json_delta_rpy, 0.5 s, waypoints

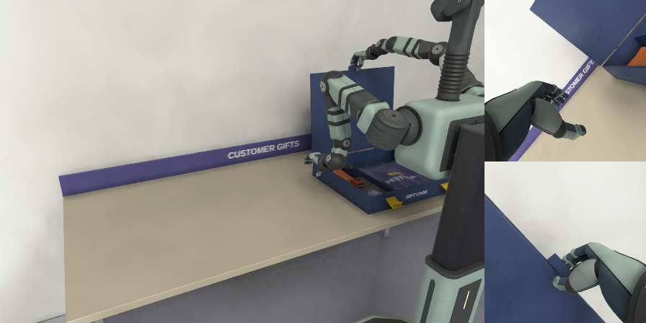R 770 -247 510, 43 -1 -90, 90 -2 43, 21, tips 13 23 104, 18 56 105, 3 56 105, -11 57 102. L 475 171 163, 49 -4 -87, -87 7 -49, 58, tips 12 -4 104, 17 -75 106, 3 -74 106, -10 -75 102. Base. Camera -697 1034 813, 84 -38 -40, -41 -91 -1

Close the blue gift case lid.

{"right": {"position": {"x": -12.3, "y": 0.0, "z": 0.6}, "rotation": {"roll": 0.2, "pitch": -0.9, "yaw": -0.3}, "thumb": {"thumb_x": 0.1, "thumb_y": -0.3, "thumb_z": 0.1}, "index": {"index_x": 0.0, "index_y": -0.1, "index_z": 0.0}, "middle": {"middle_x": 0.0, "middle_y": 0.1, "middle_z": 0.0}, "ring": {"ring_x": 0.4, "ring_y": -0.5, "ring_z": 0.0}}, "left": {"position": {"x": -0.3, "y": -0.1, "z": 0.1}, "thumb": {"thumb_x": 0.1, "thumb_y": 0.5, "thumb_z": 0.1}, "index": {"index_x": -0.1, "index_y": -0.4, "index_z": 0.0}, "middle": {"middle_x": 0.0, "middle_y": 0.5, "middle_z": 0.0}, "ring": {"ring_x": 0.0, "ring_y": -0.2, "ring_z": 0.0}}}
